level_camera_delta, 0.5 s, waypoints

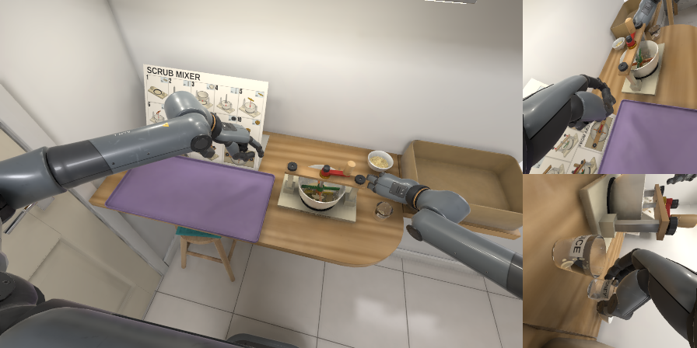R 385 663 462, 28 66 70, -92 -3 40, 38, tips 17 18 124, 26 72 124, 6 73 125, -13 42 57. L -62 540 459, 0 100 -1, -85 -1 -52, 0, tips 35 -78 94, 29 -110 120, 6 -41 65, -13 -37 59. Base. Head 11 53. Camera 710, 0 80 61, 100 0 0

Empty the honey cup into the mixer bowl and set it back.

R500500500500500500486t501514498i500494499m500493498r500499501 L499500500t500499500i500500500m500500500r500500500 B500500500 E499500
